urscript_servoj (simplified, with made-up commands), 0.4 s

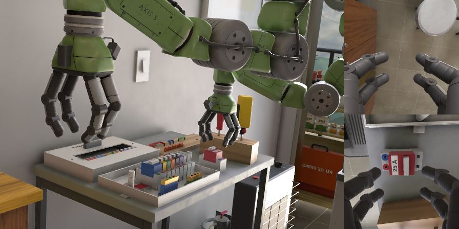R joints -15 -24 40 95 122 145 138, 383 -116 938, 0 0 -100, 100 -1 0, 58, tips 18 -37 146, 18 37 147, -18 37 147, -18 -37 146. L joints 74 2 83 33 107 163 39, 207 644 1125, 0 0 -100, -99 -11 0, 39, tips 18 28 146, 18 -27 146, -18 -27 146, -18 28 147. Torso joints 831. Base. Camera -324 1145 1313, 57 -80 -21, -80 -59 8
right: servoj([-0.2585, -0.4140, 0.7051, 1.6518, 2.1352, 2.5319, 2.4030])
right: rq_move(138)
right: set_thumb([0.018, -0.037, 0.146])
right: set_index([0.018, 0.037, 0.147])
right: set_middle([-0.018, 0.037, 0.147])
right: set_ring([-0.018, -0.037, 0.146])
left: servoj([1.2954, 0.0287, 1.4427, 0.5807, 1.8678, 2.8390, 0.6831])
left: rq_move(177)
left: set_thumb([0.018, 0.028, 0.146])
left: set_index([0.018, -0.027, 0.146])
left: set_middle([-0.018, -0.027, 0.146])
left: set_ring([-0.018, 0.028, 0.147])
set_torso([0.831])
set_base([0.000, 0.000, 0.0000])

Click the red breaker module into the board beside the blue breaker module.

right: servoj([-0.2610, -0.3758, 0.6093, 1.6582, 2.2136, 2.4284, 2.4822])
right: set_middle([-0.018, 0.036, 0.147])
set_base([0.000, 0.000, -0.0002])
